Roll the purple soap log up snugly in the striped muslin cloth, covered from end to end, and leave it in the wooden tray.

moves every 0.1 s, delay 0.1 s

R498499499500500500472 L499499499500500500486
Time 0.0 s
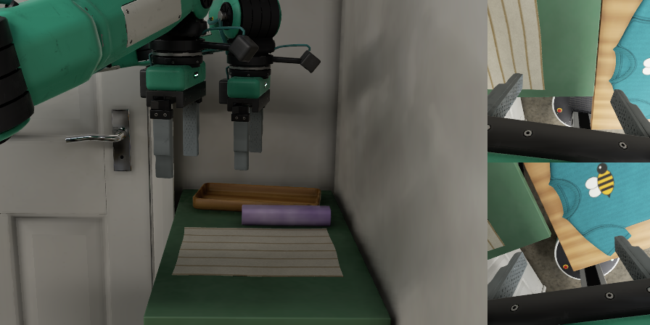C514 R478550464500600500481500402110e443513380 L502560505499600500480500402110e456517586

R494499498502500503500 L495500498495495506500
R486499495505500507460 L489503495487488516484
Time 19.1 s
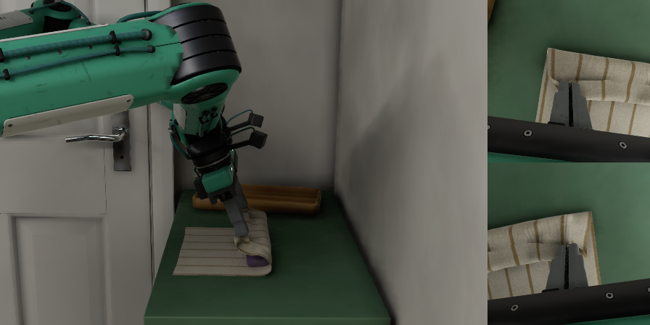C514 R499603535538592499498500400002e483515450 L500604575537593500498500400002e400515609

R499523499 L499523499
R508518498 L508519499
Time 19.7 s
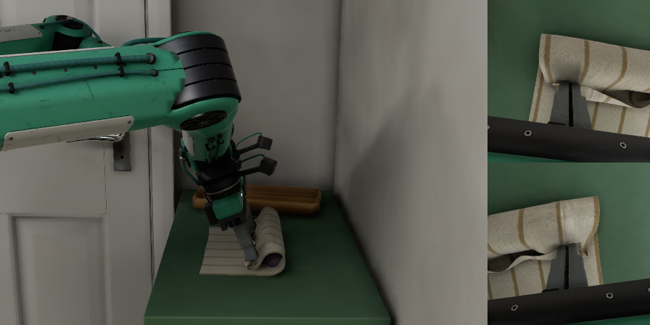C514 R508611535537593499498500400002e484522450 L509613575537593499498500400002e408521605

R512497498 L512496498e513501492
R500496499 L500496498e503500498
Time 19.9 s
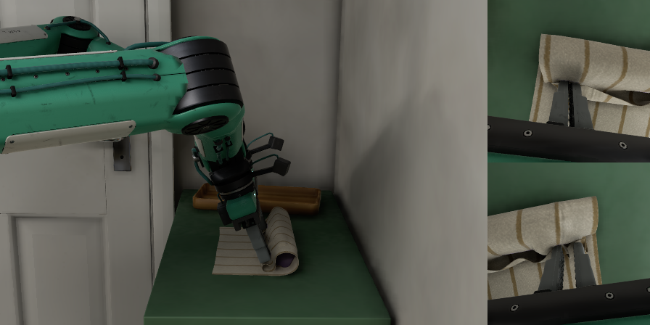C514 R512611535537593499498500400022e484523450 L512613575537593499498500400022e411521603

L495497500
hold
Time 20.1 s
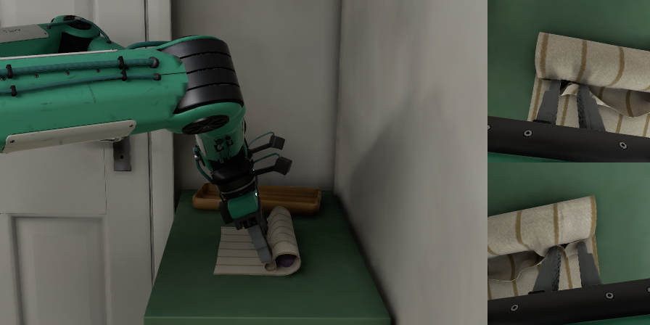C514 R511610535537593499499500400022e484522450 L511612575537593499498500400022e410521603

hold
hold
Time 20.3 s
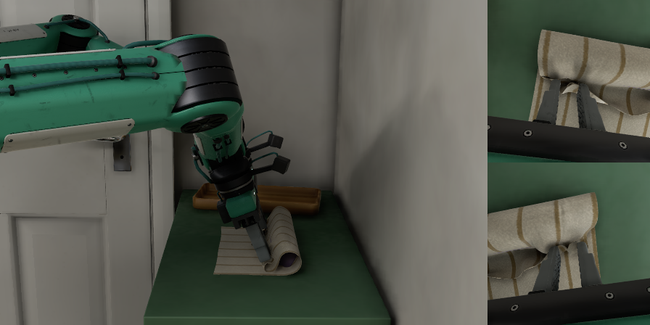C514 R511610535537593499499500400022e484522450 L511612575537593499498500400022e410521604

hold
hold
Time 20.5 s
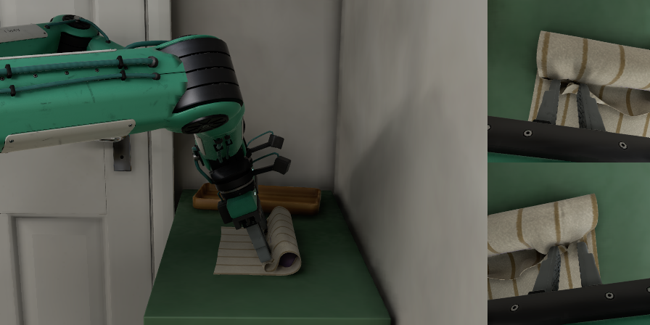C514 R511610535537593499498500400022e484522450 L512612575537593499498500400022e410521603

R498498499
hold
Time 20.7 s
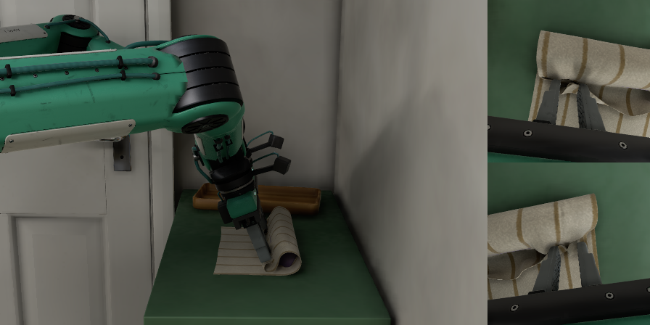C514 R510610535537593499498500400022e484522450 L511612575537593499498500400022e410521603

hold
R499499498
hold
R499496498 L499496498
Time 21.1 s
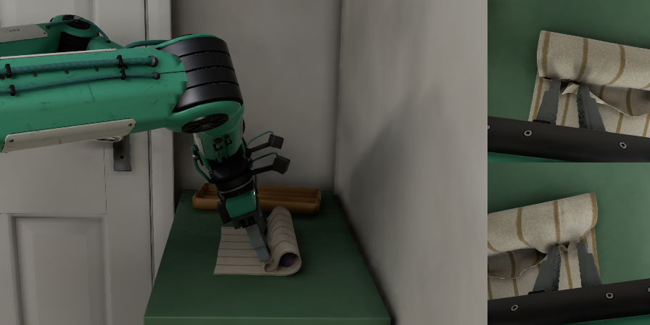C514 R510610535537593499498500400022e484522449 L511612575537593499498500400022e410521603

R496483499501500503500 L496483498500500502500
R493470497501500505500 L493471498501502505508
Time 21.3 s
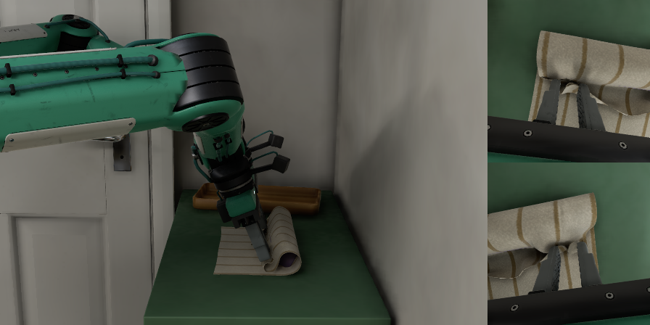C514 R510607535536593500498500400022e484520448 L511610575536593499498500400022e410519604

R496468487500500505500 L495473493503510507500
R501473476500500505500 L500482488504520507518
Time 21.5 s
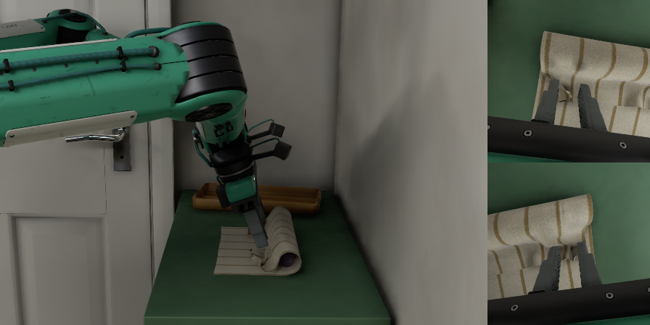C514 R509600533532595500499500400022e486516445 L510603574531595499492501400030e410517604

R508479466500500504500 L504492485505528506500e516502490
R512482459500500503500 L507497484506533506512e517502488
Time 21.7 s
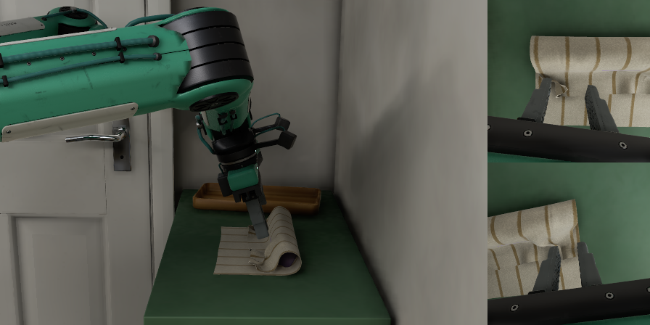C514 R510595526530596500499500400022e488513437 L511601571526596496471504404042e412516602

R512484456 L507499484506535506500e522505485
R511483456500500502508 L507499483506536506513e522507484
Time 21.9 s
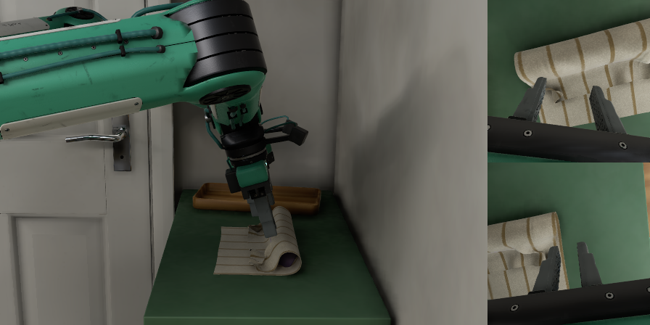C514 R514591514528596500499500400022e491509428 L513602567519598494441506419064e416517599

R510484456500500503500 L507499483506536506500e523508482
R510485455500500504523 L507499484506536506512e524506480
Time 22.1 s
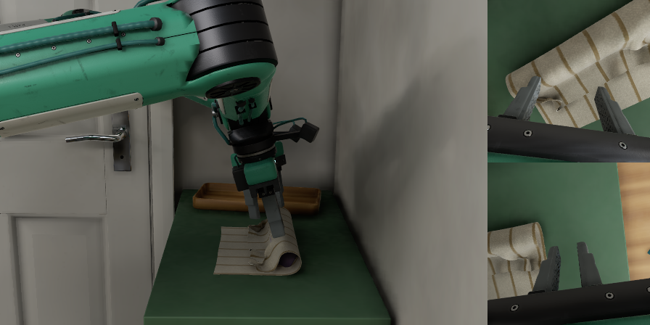C514 R516589507526596500499501400022e493507418 L514602565514599493426506433067e421518596

R509488454500501504500 L508500484506536506500
R508488454500501504538 L508499484506536505512
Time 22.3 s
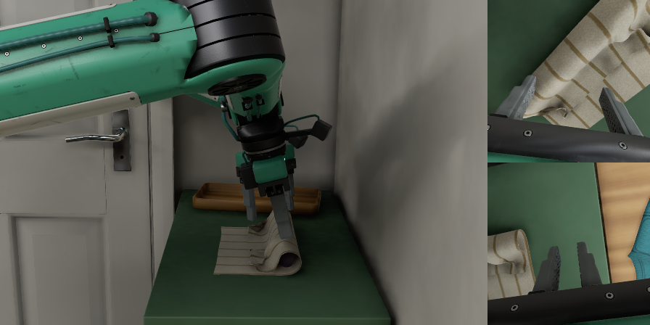C514 R518586498523597500498501400022e494505408 L516602561508600494410505457079e425519591

R507489454499500505500 L507500484506536505500
R506489457499500505500e498496463 L507499486506534505500e522504476
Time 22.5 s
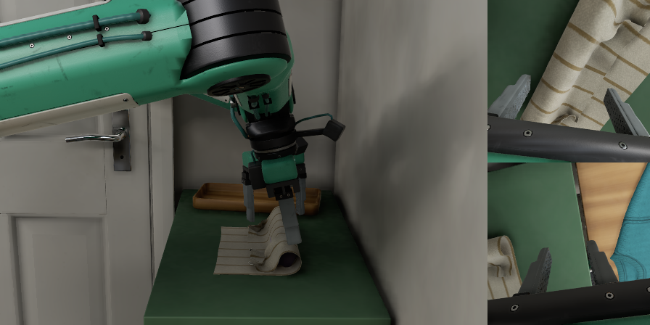C514 R520584488520598500498500400060e494504399 L518602558503600497402503483092e430520587

R503492474500500503500 L504499492504521503500
R501497491 L501498497
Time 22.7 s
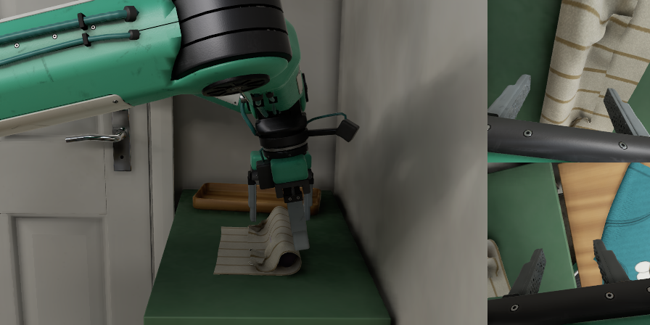C514 R521582481517598500498501400060e493503392 L519602555500600500400500501092e433520584

L499499501500501500500
hold
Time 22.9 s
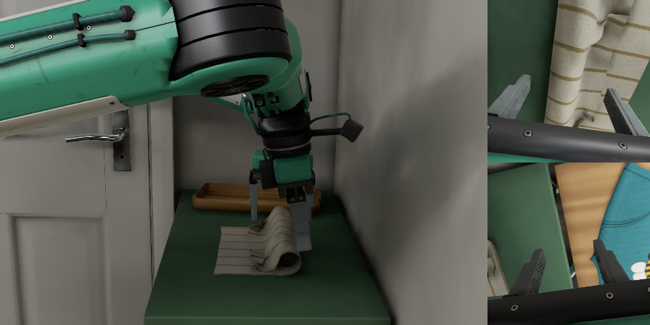C514 R521582481517598500498500400060e493503392 L519602556500600500400500502092e433520584

hold
R499499499
